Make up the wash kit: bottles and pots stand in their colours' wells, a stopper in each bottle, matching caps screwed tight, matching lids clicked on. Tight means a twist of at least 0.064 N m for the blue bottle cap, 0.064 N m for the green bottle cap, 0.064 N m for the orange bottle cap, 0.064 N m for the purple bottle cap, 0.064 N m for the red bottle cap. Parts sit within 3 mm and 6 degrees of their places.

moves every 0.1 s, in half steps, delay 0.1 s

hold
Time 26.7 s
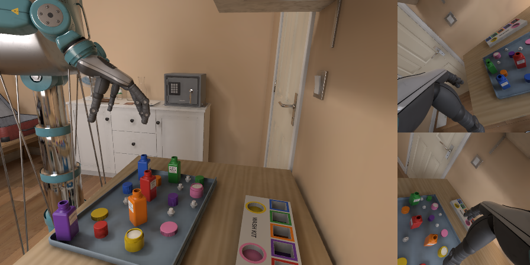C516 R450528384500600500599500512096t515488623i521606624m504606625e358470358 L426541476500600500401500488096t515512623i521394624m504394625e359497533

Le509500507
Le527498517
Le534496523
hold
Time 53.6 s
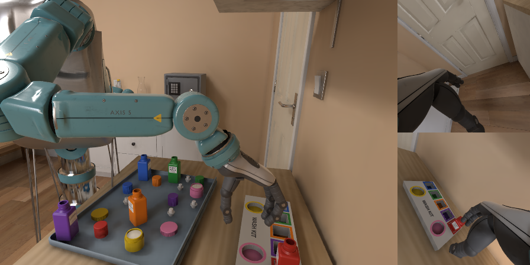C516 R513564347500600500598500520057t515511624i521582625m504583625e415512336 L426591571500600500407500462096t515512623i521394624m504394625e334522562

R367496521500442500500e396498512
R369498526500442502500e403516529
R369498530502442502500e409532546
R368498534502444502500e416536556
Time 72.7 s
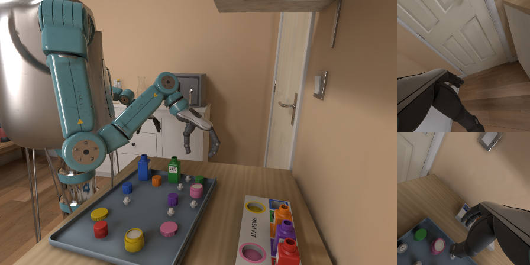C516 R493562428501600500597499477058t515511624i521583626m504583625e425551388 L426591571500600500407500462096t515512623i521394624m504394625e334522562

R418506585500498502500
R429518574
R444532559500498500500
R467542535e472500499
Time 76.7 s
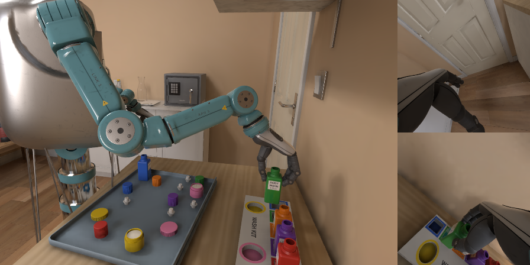C516 R550570388499600501597501474033t515522624i521569625m504569625e457535376 L426591571500600500407500462096t515512623i521394624m504394625e334522562

R517542488t501520495
R504532498
R500516500
R498506502
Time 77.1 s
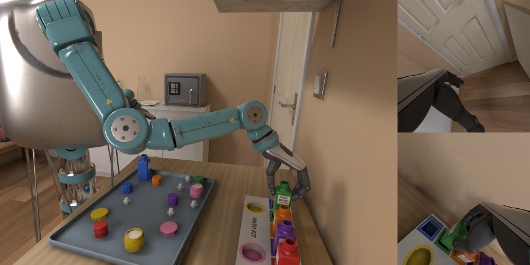C516 R552576387500600500597500474033t515522624i521569625m504569625e458535377 L426591571500600500407500462096t515512623i521394624m504394625e334522562

hold
hold
hold
R500502500
R500506500
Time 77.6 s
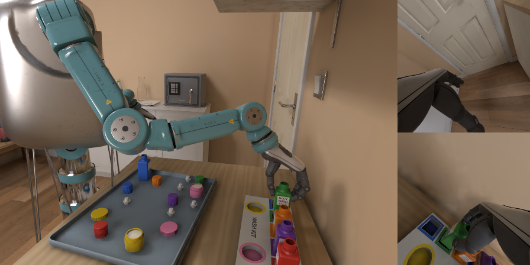C516 R552576387500600500597500474033t515522624i521569625m504569625e458535377 L426591571500600500407500462096t515512623i521394624m504394625e334522562

R500510500
R500512500
R500512500
R500512500
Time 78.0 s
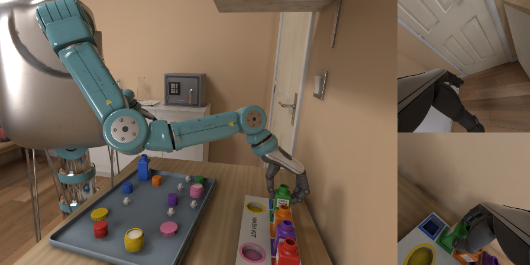C516 R552579387500600500597500474033t515522624i521569625m504569625e458536377 L426591571500600500407500462096t515512623i521394624m504394625e334522562

R500512500
R500512500
R500510500
R500510500
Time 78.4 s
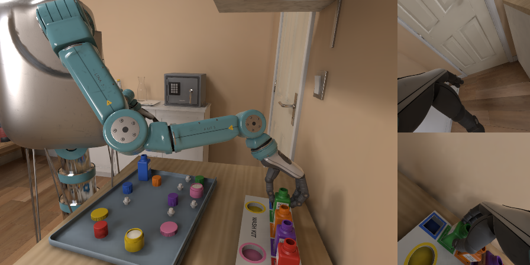C516 R552581387500600500597500474033t515522624i521569625m504569625e457536378 L426591571500600500407500462096t515512623i521394624m504394625e334522562

R500510500
R500512500
R500512500
R500512500
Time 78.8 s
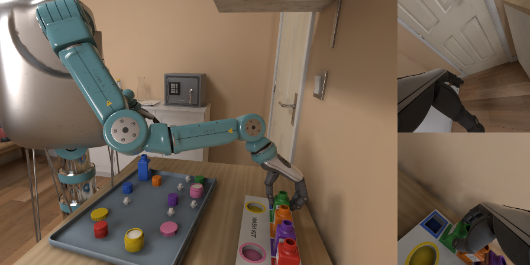C516 R552584387500600500597500474033t515522624i521569625m504569625e457536379 L426591571500600500407500462096t515512623i521394624m504394625e334522562

R500508500
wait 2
Rt500515497i500490498m500495499
R500502500t500505499i500497499m500498499
Rt500499500i500501500m500501500
R500500500t500499500i500501500m500501500
Rt500499500i500502500m500502500
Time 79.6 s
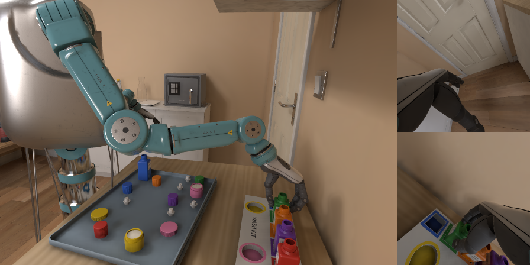C516 R552584387500600500597500474036t514520624i521571625m504571625e457536379 L426591571500600500407500462096t515512623i521394624m504394625e334522562

R498494498t500498500i500502500m500503500
R500474498t500495500i500507500m500506500
R500450500500498500500t501490500i500511500m500510500
R491428507500486500500t501493500e499486470
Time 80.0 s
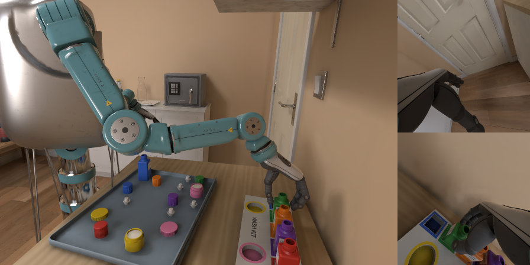C516 R552579387500600500597500475048t514515624i521577625m503577625e457536377 L426591571500600500407500462096t515512623i521394624m504394625e334522562

R477420514500470500500
R451436527500454500500m501502500
R430458541500442500500
R421478549500436502500
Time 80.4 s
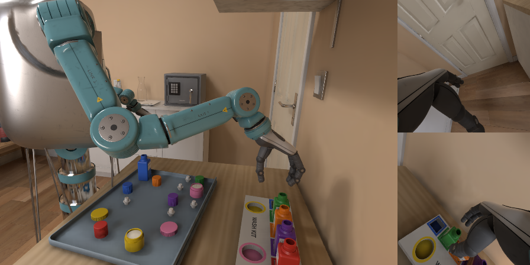C516 R543566392501600500600499505057t515511624i521583625m504582625e452534367 L426591571500600500407500462096t515512623i521394624m504394625e334522562

R419490549500434502500
R421498547502436502500
R425498545502436500500
R428498543502434500500
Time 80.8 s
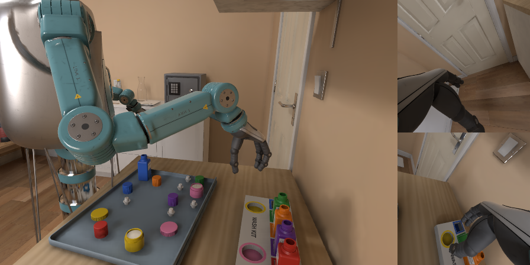C516 R526564402500600500587500550057t515511624i521583625m504582625e444531357 L426591571500600500407500462096t515512623i521394624m504394625e334522562

R428498543502434502500
R430498543500434502500
R430498541500436502500
R430500541502436502500
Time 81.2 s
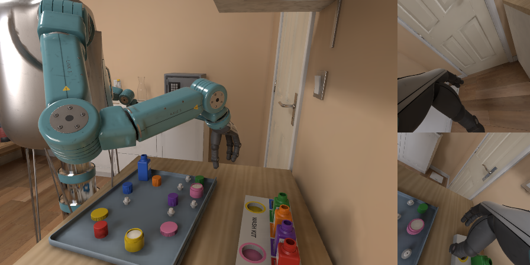C516 R511563411500600499554500584057t515511624i521583625m504582625e441527352 L426591571500600500407500462096t515512623i521394624m504394625e334522562

R432500542502434502500e505494494
R434498542502434500500
R434496542500436500500
R432498540500436502500
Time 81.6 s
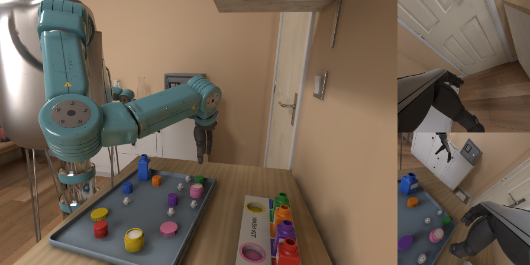C516 R497563420501600500510500600057t515511624i521583625m504582625e443526351 L426591571500600500407500462096t515512623i521394624m504394625e334522562

R432498540502436502500
R432498540502436502500
R432498542500436500500
R430498543500436500500
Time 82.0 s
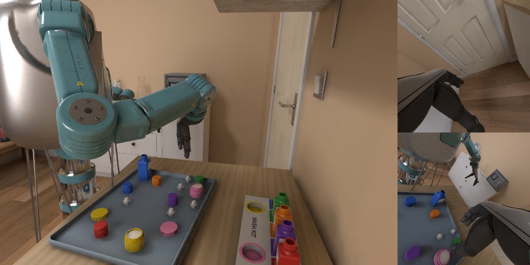C516 R482563428500600500463500593057t515511624i521583625m504582625e449526354 L426591571500600500407500462096t515512623i521394624m504394625e334522562

R428496543500436502500
R428496543500436502500
R425498545500436500500e525528559
R423500549500438500500e524528565
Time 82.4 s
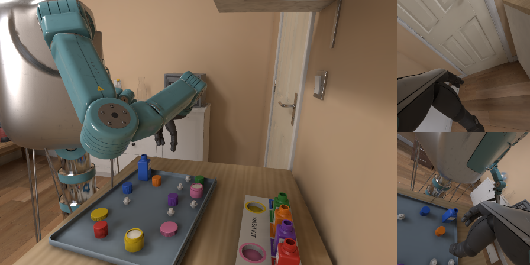C516 R466562437500600500424500565057t515511624i521583625m504582625e455530364 L426591571500600500407500462096t515512623i521394624m504394625e334522562

R421504549500438500500e532516561
R425518545500440502500e537506558
R434532540500446502500e529506555
R457542526500460502500e512510539
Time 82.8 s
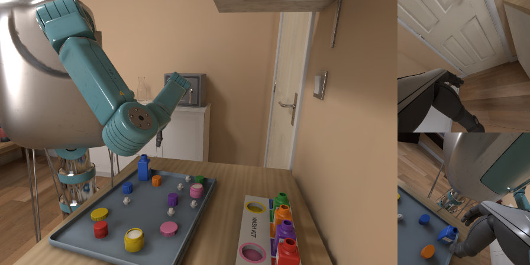C516 R451566447500600500404500527057t515511624i521583625m504582625e461533377 L426591571500600500407500462096t515512623i521394624m504394625e334522562

R479542512502476500500
R494530501502490500500
R500516500
hold
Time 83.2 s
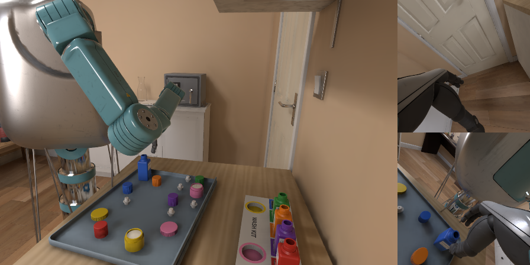C516 R448572448500600500401500516057t515511624i521583625m504582625e461534380 L426591571500600500407500462096t515512623i521394624m504394625e334522562

R500502500500500500500
R500500500
hold
R500502500t500504500i500497500m500497500
R498518500500498500500t500506500i500495500m500495500
R498534500500496500500i500495500
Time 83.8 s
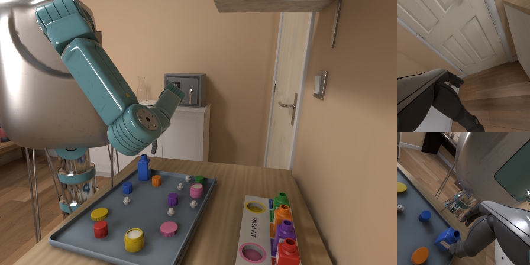C516 R448573448500600500401500516054t515512624i521581625m504581625e460535380 L426591571500600500407500462096t515512623i521394624m504394625e334522562

R500544500500496500500t500505500i500495500m500495500
R500544500t500504500i500495500m500495500
R500536500t500504500i500495500m500495500
R500526500t500504500i500495500m500495500
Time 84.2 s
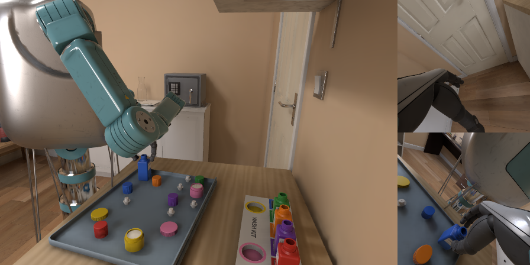C516 R448582448500600500401500514042t515518624i521575625m505575625e458536380 L426591571500600500407500462096t515512623i521394624m504394625e334522562

R500514500t500504500i500495500m500495500
Rt500504500i500495500m500495500
Rt500502500i500498500m500499500
R500498500500502500500t500510498i500495499m500498499
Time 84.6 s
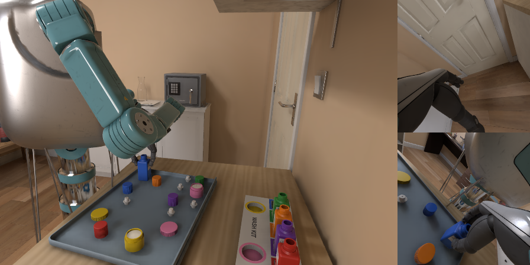C516 R448584448500600500401500514035t515520625i521570626m505570626e458537380 L426591571500600500407500462096t515512623i521394624m504394625e334522562

R502480498500508500500t501518496i500490497m500496498
R508456497500518500500t501520495i500488497m500494498
R529440487500536500500t502520495i500487497m500492498
R550436479500552502500
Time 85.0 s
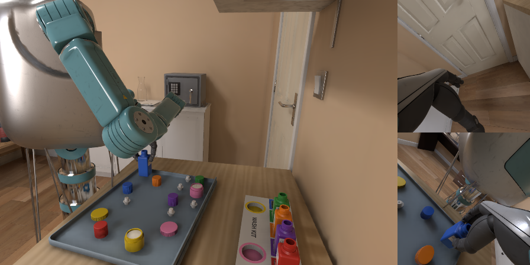C516 R450576447500600500404500528033t515522624i521570625m505570625e459534376 L426591571500600500407500462096t515512623i521394624m504394625e334522562

R567448468500562502500
R578466465500564500500
R582480464500566500500
R582488464500566500500
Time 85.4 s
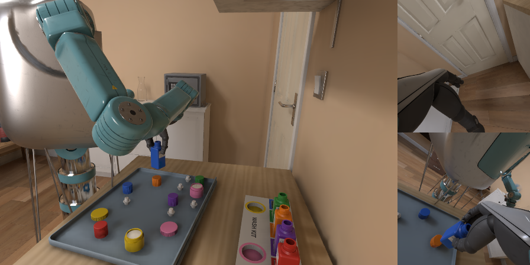C516 R466568440500600500427500568033t515522624i521570625m505570625e458527363 L426591571500600500407500462096t515512623i521394624m504394625e334522562

R580494463500566500500
R578498463500566500500e478480460
R578500465500566500500e477484468
R575498467498564498500
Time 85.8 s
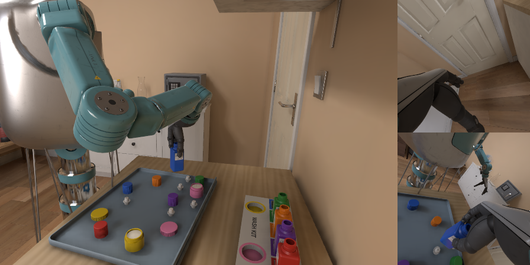C516 R483567433499600500468499595033t515522624i521570625m505570625e453522354 L426591571500600500407500462096t515512623i521394624m504394625e334522562

R575498467498566498500
R573498467500566500500
R573498467500566500500
R573500467500566498500
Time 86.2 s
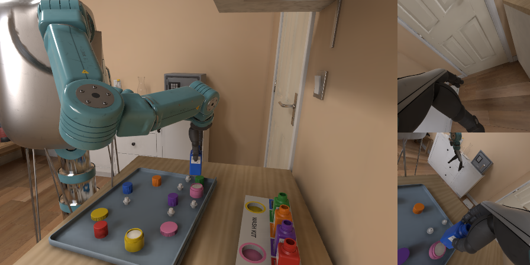C516 R499567426499600500516500599033t515522624i521570625m505570625e450519349 L426591571500600500407500462096t515512623i521394624m504394625e334522562

R573500467500566498500
R573498467500564500500
R573498467498564500500e498520516
R573498467498566500500
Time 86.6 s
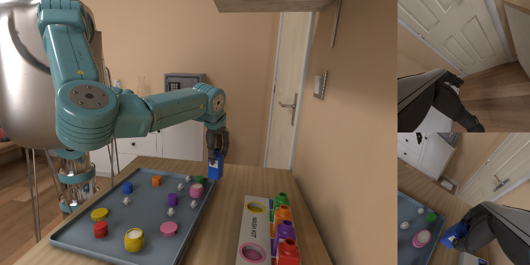C516 R515567419499600500559500581033t515522624i521570625m505570625e449521350 L426591571500600500407500462096t515512623i521394624m504394625e334522562

R575498467500568498500
R577498467500566498500
R580498465498566500500
R582498466498566500500
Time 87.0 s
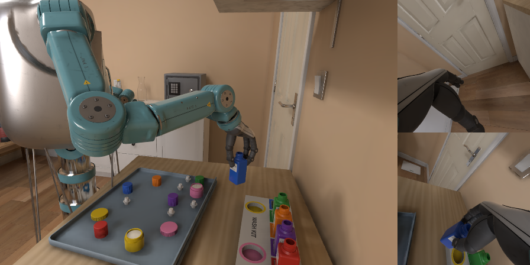C516 R531566411499600500590500543033t515522624i521570625m505570625e452526358 L426591571500600500407500462096t515512623i521394624m504394625e334522562

R584502464498566500500
R584506464498566500500
R582518464498564498500
R575532469498558498500
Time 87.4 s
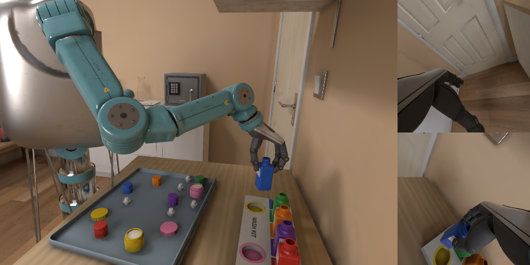C516 R549568404500600500600500496033t515522624i521570625m505570625e461529370 L426591571500600500407500462096t515512623i521394624m504394625e334522562

R548542480498542500500
R521544492498526500500
R506530499
R502516502
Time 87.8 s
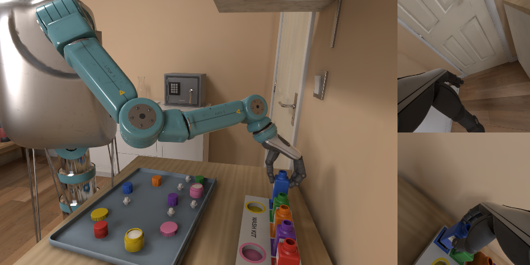C516 R556576401499600500597501474033t515522624i521569625m505570625e465531379 L426591571500600500407500462096t515512623i521394624m504394625e334522562

R500504500500500500500
hold
R500500500
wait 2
R500502500
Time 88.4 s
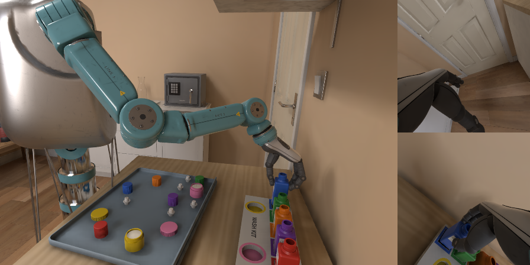C516 R556576401499600500597501474033t515522624i521569625m505570625e465531379 L426591571500600500407500462096t515512623i521394624m504394625e334522562

R502504498
R502508498
R502510500
R500512502
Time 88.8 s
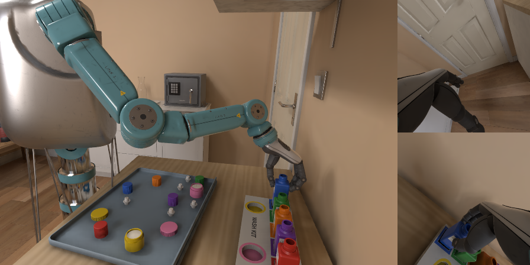C516 R556578401499600500597500474033t515522624i521569625m505570625e465531380 L426591571500600500407500462096t515512623i521394624m504394625e334522562

R498512500t503520495i499487496
R498512500
R500512500
R500512502
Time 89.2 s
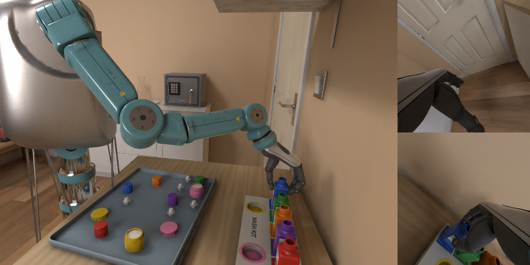C516 R556581400499600500597501474033t516522624i521569625m504569625e464531380 L426591571500600500407500462096t515512623i521394624m504394625e334522562

R500512500
R500512500
R500512500
R500510500
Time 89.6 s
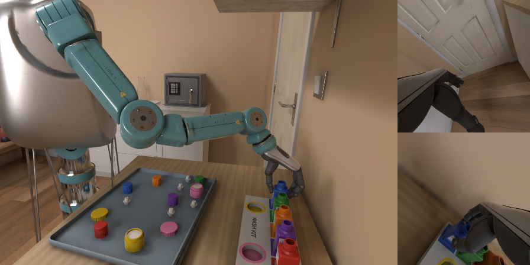C516 R556583401499600500597501474033t516522624i521569625m504569625e464532381 L426591571500600500407500462096t515512623i521394624m504394625e334522562

R500512500
hold
R500504500
hold
hold
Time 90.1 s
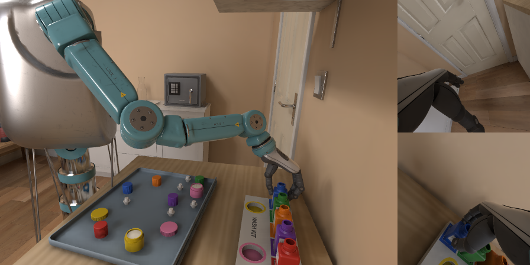C516 R556584401500600500597500474035t516520625i521570625m504570625e464532381 L426591571500600500407500462096t515512623i521394624m504394625e334522562

R500502500t500513497i500492498m500496498
Rt500503500i500498500m500499500
R500500500t500499500i500501500m500501500
Rt500499500i500501500m500501500
R500500500t500499500i500502500m500502500
R500494498t500498500i500502500m500503500
R500474500t500494500i500507500m500508500
R498452500t499489500i500512500m500513500
R487430505500492498500t499491500i500511500
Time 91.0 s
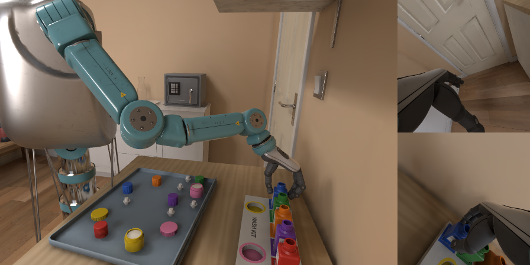C516 R556581401500600500597500474045t516516625i521576625m504576625e464531380 L426591571500600500407500462096t515512623i521394624m504394625e334522562

R471424511500480500500
R435446524500464500500
R402478539500450500500
R385502545500440502500e433500423
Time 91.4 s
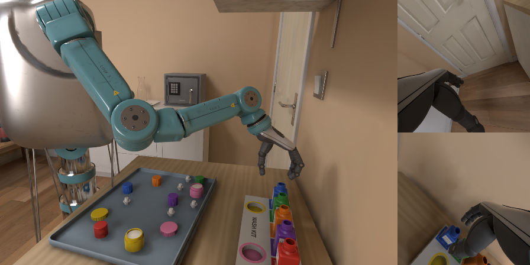C516 R546568404501600500600499493061t515509625i521584625m504585625e457532369 L426591571500600500407500462096t515512623i521394624m504394625e334522562

R383514545500436502500
R383522545502436502500
R383522547502436502500
R383524547502438502500
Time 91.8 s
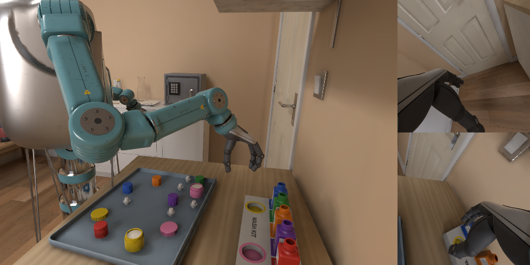C516 R522571414501600499593500537061t515509625i521585625m504585625e444529355 L426591571500600500407500462096t515512623i521394624m504394625e334522562

R387530545502440502500
R404540537502448502500
R425548529502458502500
R454550518500472502500
